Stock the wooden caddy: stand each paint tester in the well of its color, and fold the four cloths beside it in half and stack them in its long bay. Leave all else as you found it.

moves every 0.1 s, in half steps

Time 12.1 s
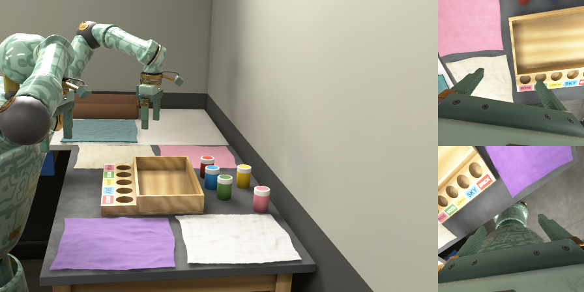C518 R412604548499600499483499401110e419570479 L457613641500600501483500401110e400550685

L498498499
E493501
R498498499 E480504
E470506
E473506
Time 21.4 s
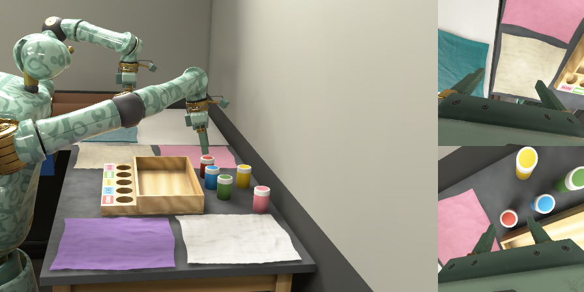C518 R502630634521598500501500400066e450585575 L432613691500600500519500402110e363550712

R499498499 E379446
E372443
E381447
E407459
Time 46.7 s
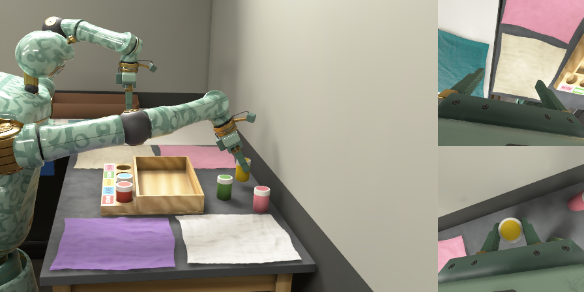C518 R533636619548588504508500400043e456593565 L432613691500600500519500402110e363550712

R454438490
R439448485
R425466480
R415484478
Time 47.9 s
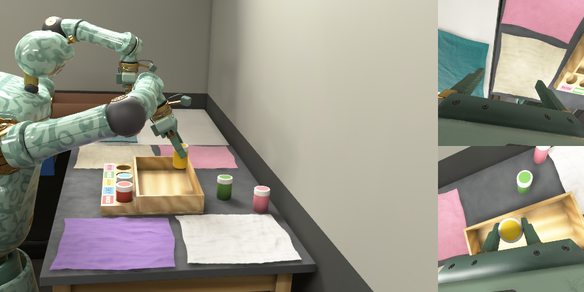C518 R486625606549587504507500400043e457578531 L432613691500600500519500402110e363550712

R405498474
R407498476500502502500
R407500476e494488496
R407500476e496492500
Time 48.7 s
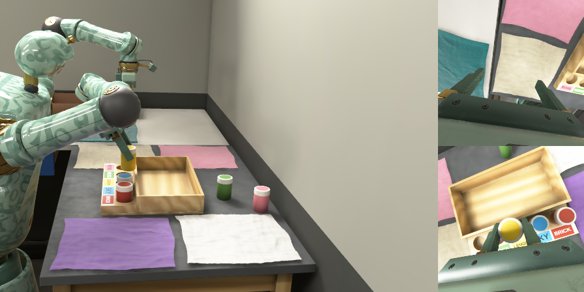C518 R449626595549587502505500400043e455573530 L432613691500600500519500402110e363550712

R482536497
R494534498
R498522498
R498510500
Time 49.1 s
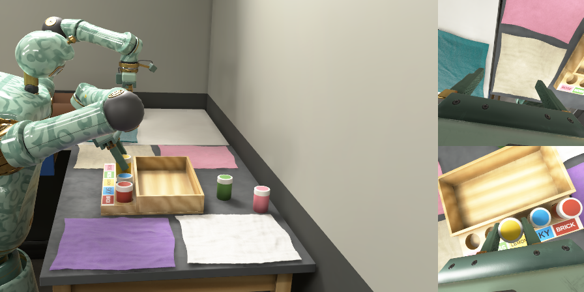C518 R447632595549587502505499400043e456576532 L432613691500600500519500402110e363550712

hold
hold
hold
R502502498
R504506498
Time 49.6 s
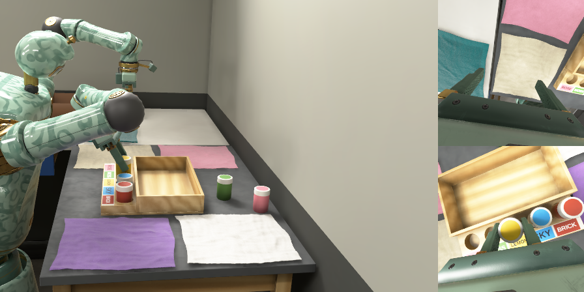C518 R447633595549587502505499400043e456576532 L432613691500600500519500402110e363550712

R502510498
R500512500
R500514500
R500514500
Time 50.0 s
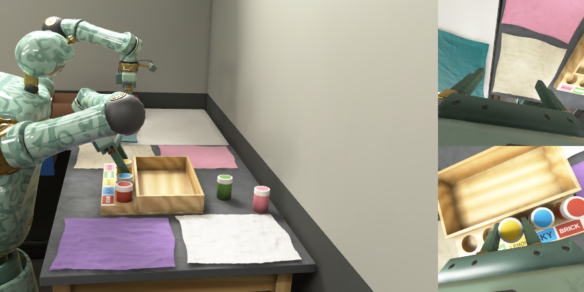C518 R447636595549587502505499400043e457578532 L432613691500600500519500402110e363550712

R498516500
R498516500
R498514500e508518500
R498512498e506516500
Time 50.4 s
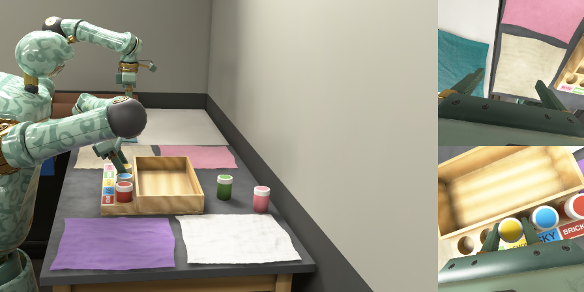C518 R448639595549587502505499400043e458580533 L432613691500600500519500402110e363550712

R498508500
R500504500
hold
hold
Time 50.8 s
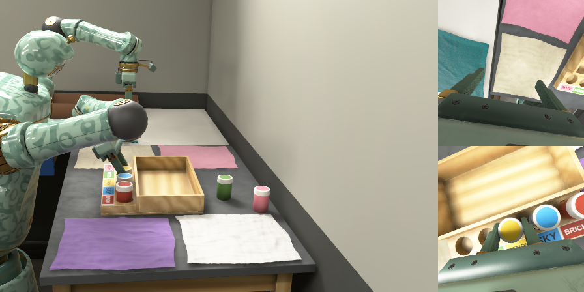C518 R447641595549587502505499400043e458581533 L432613691500600500519500402110e363550712

R500504500502500500510
R500504500502500500504
hold
hold
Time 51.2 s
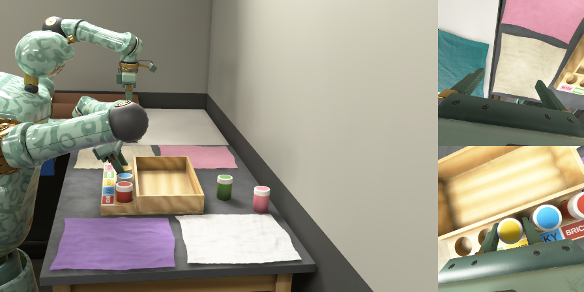C518 R448641595549587502505500400047e458582533 L432613691500600500519500402110e363550712

R498496500
R498490500
R498482498
R498470498
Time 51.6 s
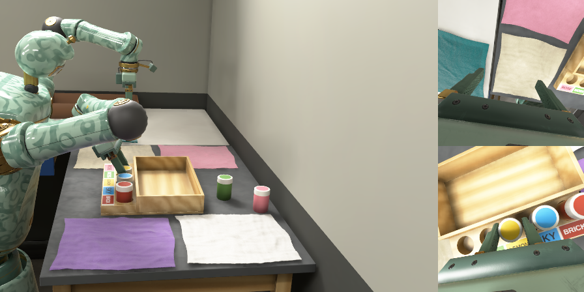C518 R447640595549587503505500400047e458581532 L432613691500600500519500402110e363550712

R500460500
R498452500
R498452500
R498468498
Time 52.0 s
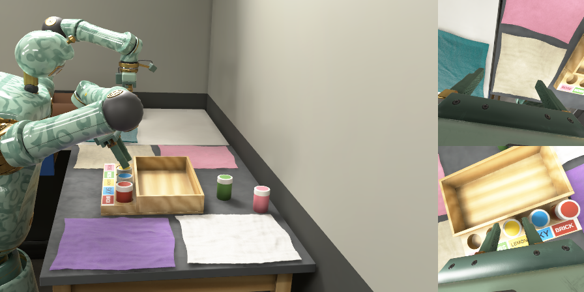C518 R447629595549587503505500400047e456575531 L432613691500600500519500402110e363550712

R500488500
hold
hold
hold
hold
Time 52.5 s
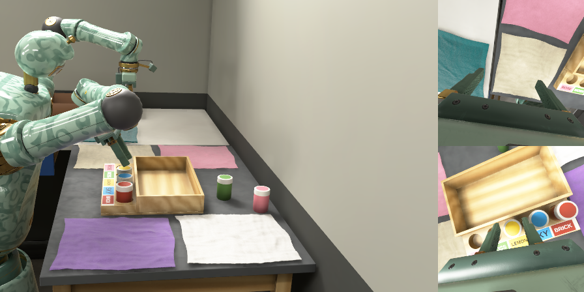C518 R447629595549587502505500400047e455574530 L432613691500600500519500402110e363550712

R508498498500500502519
R520498497500502504500
R534498498500502506500
R544498496500502508500
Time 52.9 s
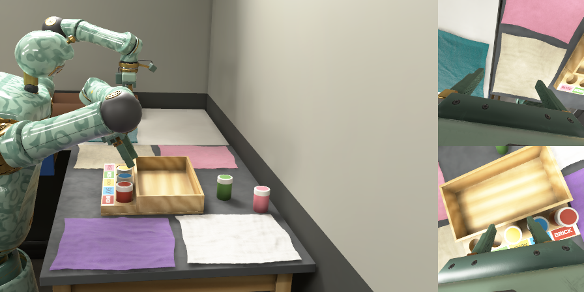C518 R453629594546589502504500400066e455575528 L432613691500600500519500402110e363550712

R558498497500504510500
R568498495499504512500
R576498496501504514500e503522476
R582496496501506514500e505522484
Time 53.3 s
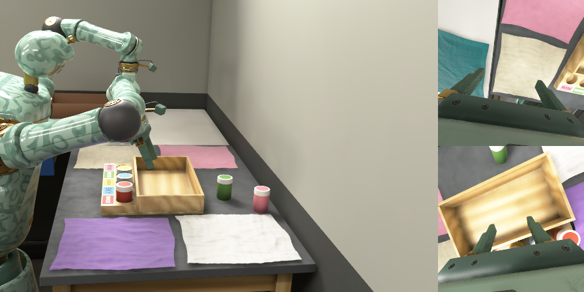C518 R467629594537593501501500400066e456579522 L432613691500600500519500402110e363550712

R586498496501506514500e504516494
R586496494499506514500e504510502
R586496494499506514500
R584496496501506514500
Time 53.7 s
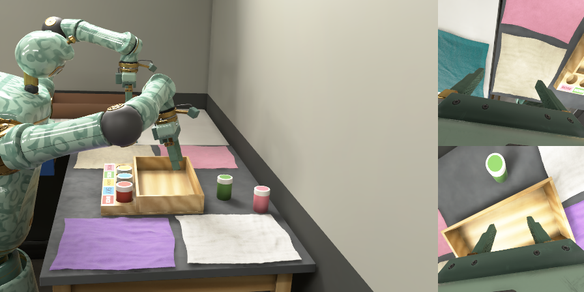C518 R486628593526597499497500400066e457582523 L432613691500600500519500402110e363550712

R586496496501504514500
R586496496499504514500
R586496498499504512500
R584500502500504508500
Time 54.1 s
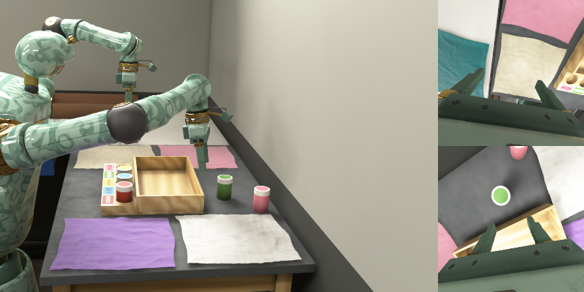C518 R504628592515599499494500400066e458582530 L432613691500600500519501402110e363550712

R580506508500502504500
R572516511
R550536508
R526550505
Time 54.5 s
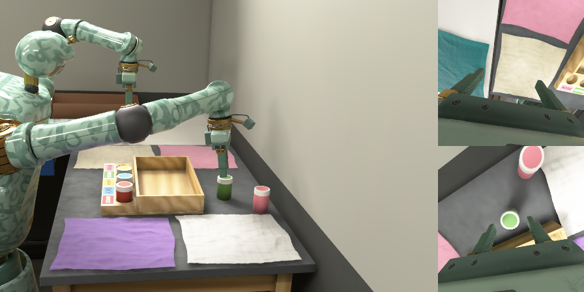C518 R517634594513599499493499400066e460585543 L432613691500600500519500402110e363550712

R512552503
R506544500
R502530500
R502518500
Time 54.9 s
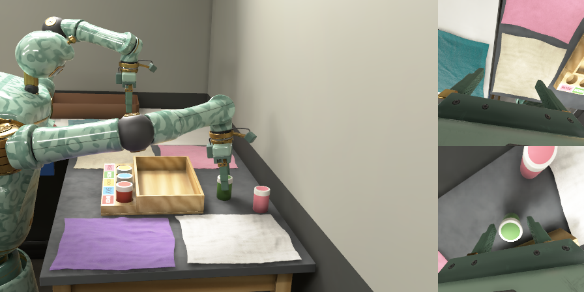C518 R518642594513599499493500400066e461591543 L432613691500600500519500402110e363550712

R500508500
hold
hold
R498498500500500500494
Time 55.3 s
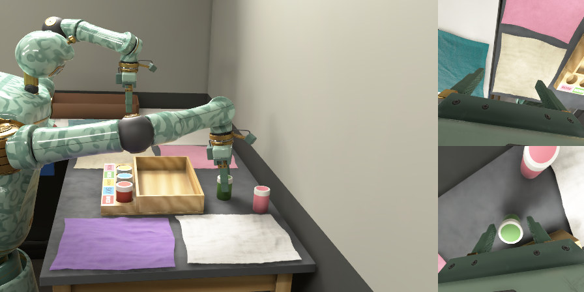C518 R519643594514599499493500400066e461592543 L432613691500600500519500402110e363550712

hold
R500498500500500500494
hold
R498498500500500500494
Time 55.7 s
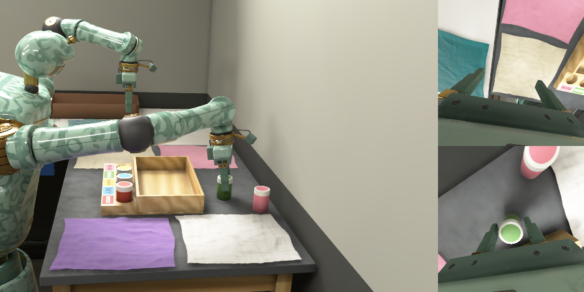C518 R519643594513599499493500400048e461592543 L432613691500600500519500402110e363550712

hold
R498498500500500500494
hold
R500500500500500500494
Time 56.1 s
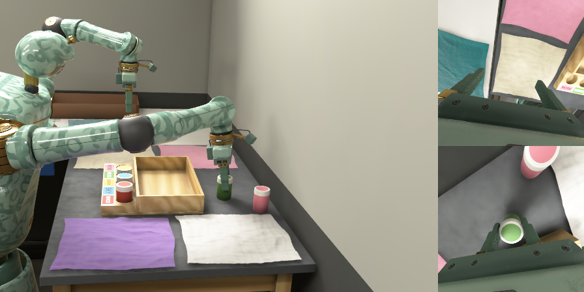C518 R518643594513599499493499400043e461592543 L432613691500600500519500402110e363550712

hold
hold
hold
R498488500
R498476500
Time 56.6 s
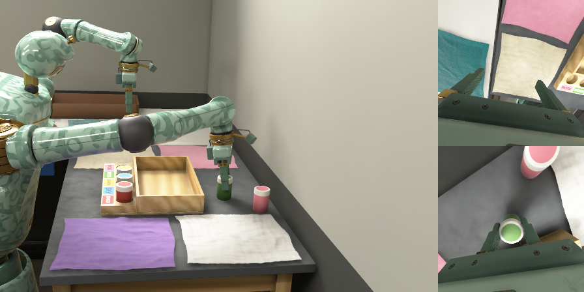C518 R519643594513599498493499400043e461591543 L432613691500600500519500402110e363550712

R498460498
R498448498
R496436500
R490432502
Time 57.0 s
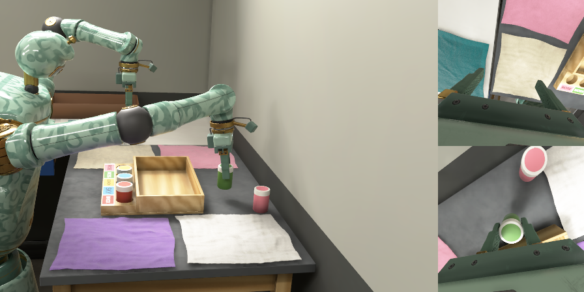C518 R518633594513599499493500400043e459586544 L432613691500600500519500402110e363550712

R468446507500498498500e493474484
R445468511
R427486515500496500500
R417496518502494502500
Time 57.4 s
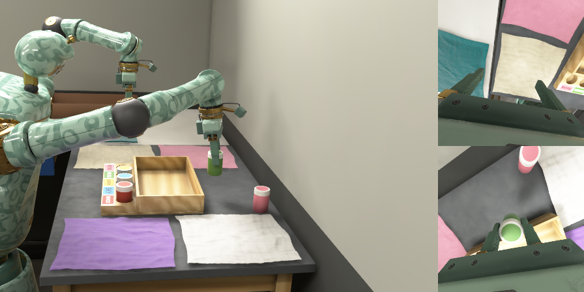C518 R509625596515599499495499400043e458581539 L432613691500600500519500402110e363550712

R413498520502494502500
R413500520500494502500
R413500520500494502500
R411500520500494502500
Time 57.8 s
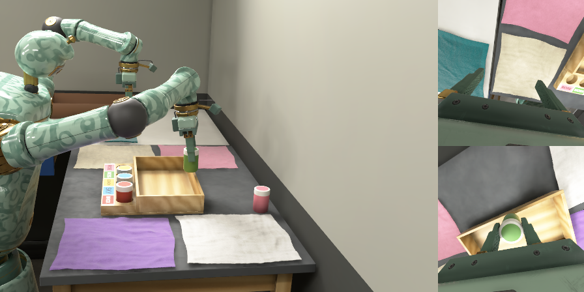C518 R491625600515599500499500400043e458580533 L432613691500600500519500402110e363550712

R411498518502494502500
R411498520e502506498
R413500520500494500500e502504504
R413502520500494500500
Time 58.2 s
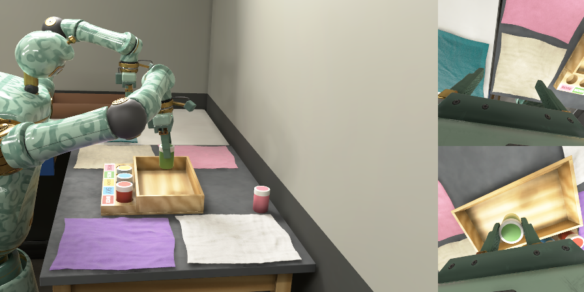C518 R473625604515599501503500400043e458580532 L432613691500600500519500402110e363550712

R413498520500494502500
R411498520500494502500
R413500520500494502500
R415502518500494502500
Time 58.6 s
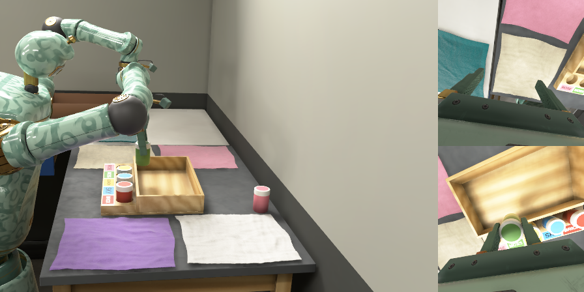C518 R455625608515599501508500400043e457579536 L432613691500600500519500402110e363550712

R427508515
R445516511502496500500
R470528507
R486534503e510530508
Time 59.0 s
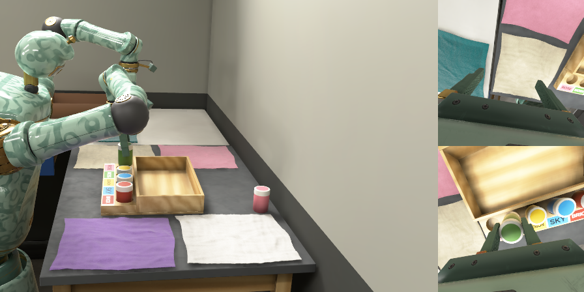C518 R444628610515599502510501401043e458580541 L432613691500600500519500402110e363550712

R496530502
R500520500
hold
R498502498
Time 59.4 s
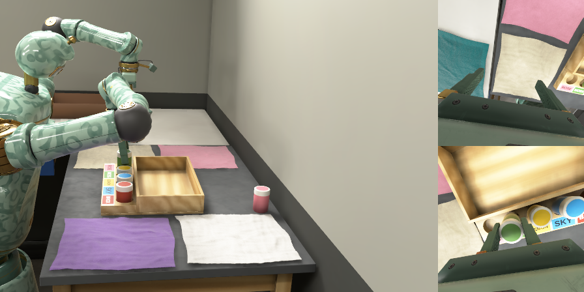C518 R443633610514599502510501401043e459584541 L432613691500600500519500402110e363550712

hold
hold
R498502498
R498506496
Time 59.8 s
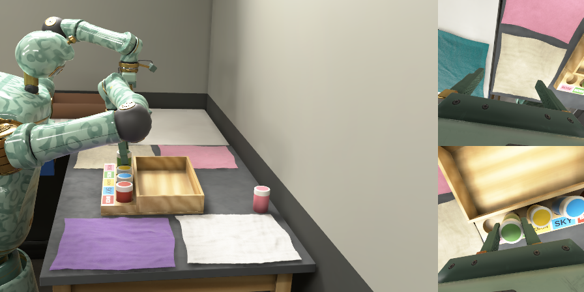C518 R443634610515599502510501401043e459585541 L432613691500600500519500402110e363550712

R498508498
R498510498
R498514500
R498514500
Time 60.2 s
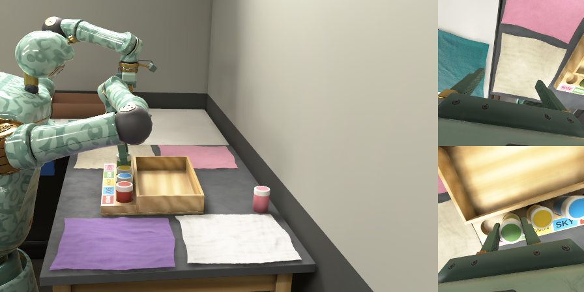C518 R443636610515599502510501401043e460586541 L432613691500600500519500402110e363550712

R498514500
R500514500
R500514500
R500512498
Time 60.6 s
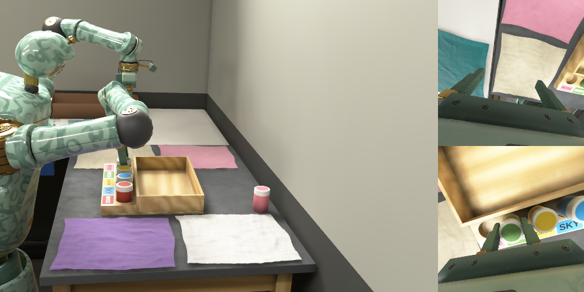C518 R443640610515599502510501401043e460588541 L432613691500600500519500402110e363550712

R498508498
R498504500
hold
hold
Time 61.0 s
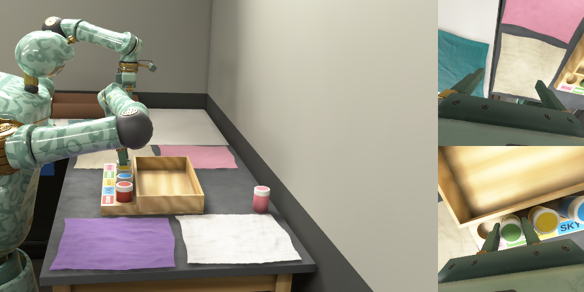C518 R443641610515599502510501401043e460589541 L432613691500600500519500402110e363550712

R498502500500500502510
R498502500500500502505
hold
hold
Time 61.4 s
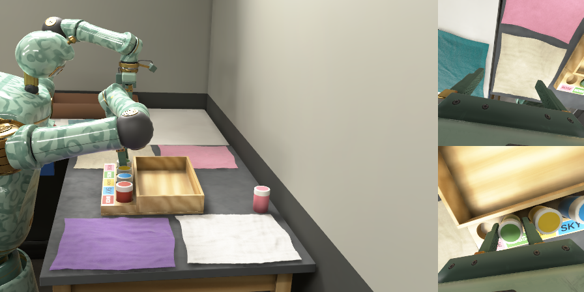C518 R443641610514599502510500401048e460589541 L432613691500600500519500402110e363550712

R500494500
R500488500
R498476500
R498464500
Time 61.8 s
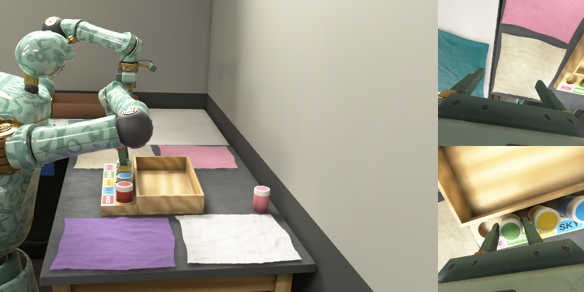C518 R443639610514599502510501401048e460587541 L432613691500600500519500402110e363550712

R498456500
R498450500
R500460500
R500480500
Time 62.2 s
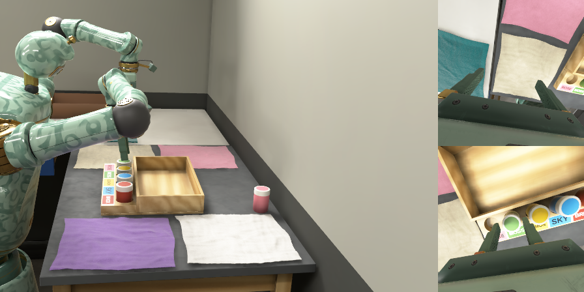C518 R443630610514599502510500401048e458581541 L432613691500600500519500402110e363550712

R500494500
hold
hold
R508500494500500498518
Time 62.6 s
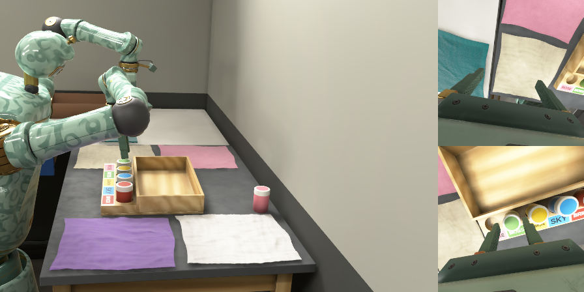C518 R443629610514599502510500401050e458581541 L432613691500600500519500402110e363550712

R519500489500502496500
R533498484500504496500
R543498482500504496500e501504474
R557498477500504494500e500502466
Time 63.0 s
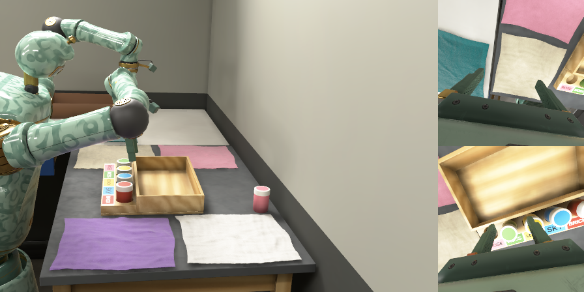C518 R450629607516599502508500400066e458581537 L432613691500600500519500402110e363550712

R565500471498504492500e500504464
R576498465498506490500e498502462
R582498464500506490500e496502458
R586496464500506490500
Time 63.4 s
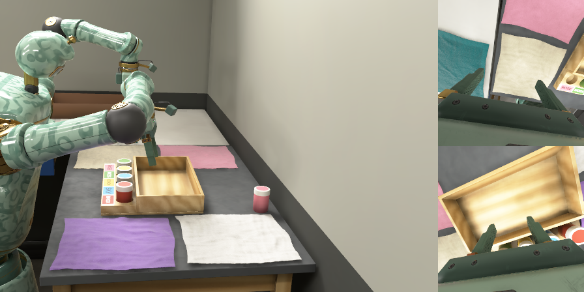C518 R467629600523597501504500400066e458582529 L432613691500600500519500402110e363550712

R584498462498508490500
R586498464498508490500
R586498464500506490500
R586498462501506488500
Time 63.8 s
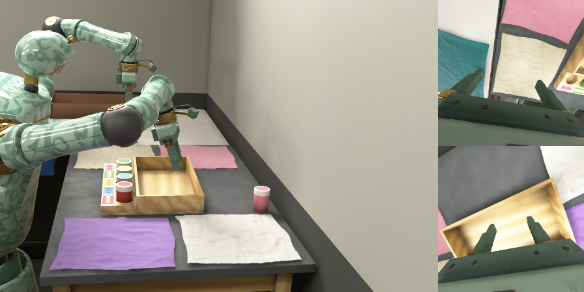C518 R483629593528596499500499400066e457582522 L432613691500600500519500402110e363550712

R584498462499506488500
R584496464498508490500
R584496464500508490500
R584498464500506490500
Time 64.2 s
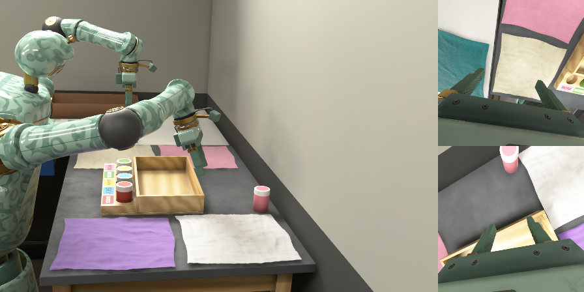C518 R504629585535594497494500400066e456583520 L432613691500600500519500402110e363550712

R584498462500506490500
R584496464498506490500
R584496466499506488500
R583498472500506490500
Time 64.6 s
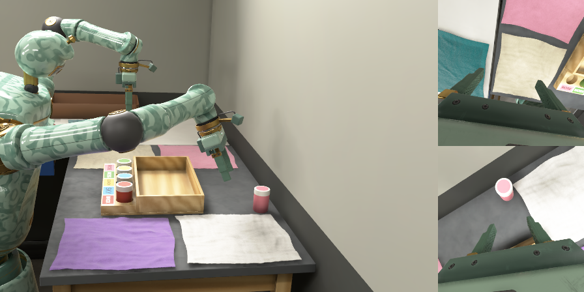C518 R522629577541591495489500401066e457584521 L432613691500600500519500402110e363550712

R585502478500504492500
R582508494
R576516508
R560532509500502498500
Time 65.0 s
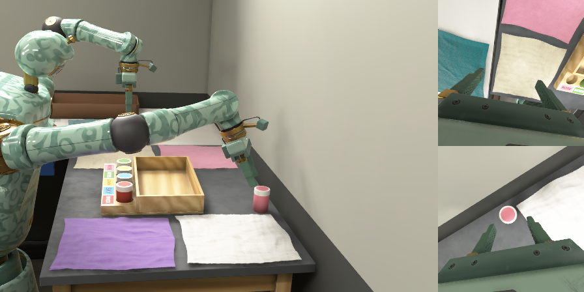C518 R539632576543590495488500401066e460588530 L432613691500600500519501402110e363550712

R540546504
R526548501500500498500
R520540501
R512528501
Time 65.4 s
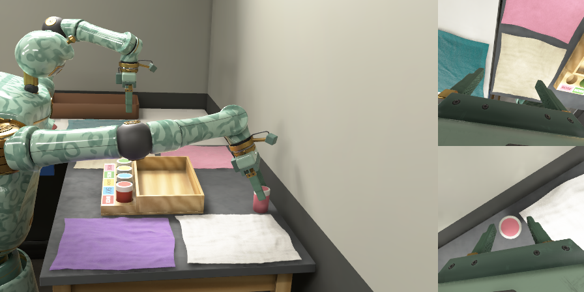C518 R544641576543590495487500401066e461594537 L432613691500600500519500402110e363550712

R508518500
hold
hold
R498498500
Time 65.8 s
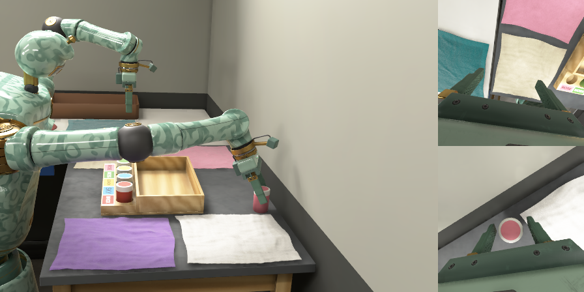C518 R545643576544590495488500401066e462596538 L432613691500600500519500402110e363550712

R498498500500500500494
hold
R498498500500500500494
hold
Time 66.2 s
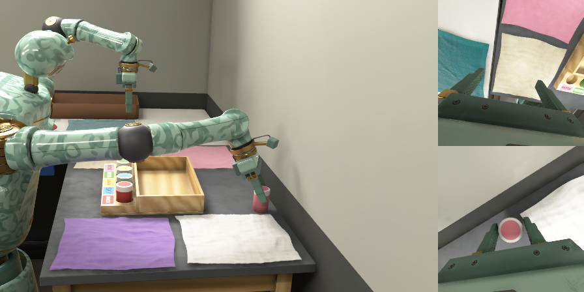C518 R545643576543590495488500401054e462596538 L432613691500600500519500402110e363550712

R500498498500500498494
hold
R498498500500500500494
hold
